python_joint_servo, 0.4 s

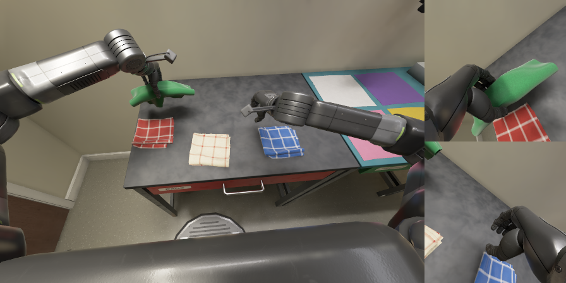R joints 65 58 -75 128 28 -75 74, 471 -204 970, 21 0 -98, 98 0 21, 31, tips 15 24 124, 21 70 125, 4 70 125, -13 70 122, -27 72 109. L joints 88 37 -87 93 55 -71 61, 594 151 1011, 2 0 -100, -100 0 -2, 46, tips 17 -12 125, 20 -74 126, 4 -72 126, -12 -70 122, -28 -65 110. Torso joints 334. Base. Head -5 56. Camera 82 -8 1412, 54 -5 -84, -9 -100 0
right.servo_j([1.138, 1.014, -1.318, 2.237, 0.490, -1.310, 1.285])
right.gripper.move(0.031)
right.move_thumb(0.015, 0.024, 0.124)
right.move_index(0.021, 0.070, 0.125)
right.move_middle(0.004, 0.070, 0.125)
right.move_ring(-0.013, 0.070, 0.122)
right.move_little(-0.027, 0.072, 0.109)
left.servo_j([1.542, 0.647, -1.522, 1.617, 0.961, -1.233, 1.062])
left.gripper.move(0.046)
left.move_thumb(0.017, -0.012, 0.125)
left.move_index(0.020, -0.074, 0.126)
left.move_middle(0.004, -0.072, 0.126)
left.move_ring(-0.012, -0.070, 0.122)
left.move_little(-0.028, -0.065, 0.110)
torso.move(0.334)
base.move(0.000, 0.000, 0.000)
head.move(-0.087, 0.976)

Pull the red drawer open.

right.servo_j([1.137, 1.014, -1.318, 2.237, 0.488, -1.310, 1.285])
right.gripper.move(0.032)
right.move_thumb(0.015, 0.023, 0.124)
left.servo_j([1.545, 0.648, -1.520, 1.617, 0.965, -1.236, 1.059])
left.gripper.move(0.031)
left.move_thumb(0.019, -0.058, 0.111)
left.move_index(0.020, -0.048, 0.118)
left.move_middle(0.004, -0.057, 0.121)
left.move_ring(-0.012, -0.065, 0.120)
left.move_little(-0.028, -0.064, 0.110)
base.move(-0.091, 0.013, 0.000)
head.move(-0.085, 0.976)
